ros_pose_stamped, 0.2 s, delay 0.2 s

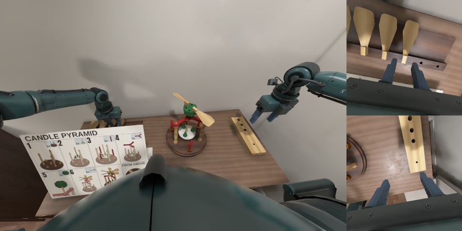R 381 -429 223, 0 -1 -100, -2 -100 1, 70. L 546 267 81, 0 0 -100, 0 -100 0, 34. Base. Head -7 48. Camera 108 -10 606, 66 -8 -74, -12 -99 0
right_pose: {position: {x: 0.3807, y: -0.4288, z: 0.2229}, orientation: {x: 1.000, y: -0.008, z: 0.001, w: 0.005}}
right_gripper: {position: 0.0701}
left_pose: {position: {x: 0.5458, y: 0.2665, z: 0.0814}, orientation: {x: 1.000, y: -0.002, z: -0.001, w: 0.001}}
left_gripper: {position: 0.0339}
base: {forward: 0.0000, left: 0.0000, turn_left: 0.000}
head: {pan: -0.122, tilt: 0.837}

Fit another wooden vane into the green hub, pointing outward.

right_pose: {position: {x: 0.3808, y: -0.4287, z: 0.2230}, orientation: {x: 1.000, y: -0.008, z: 0.001, w: 0.004}}
left_pose: {position: {x: 0.5467, y: 0.2659, z: 0.0620}, orientation: {x: 1.000, y: 0.010, z: -0.001, w: 0.001}}
left_gripper: {position: 0.0269}
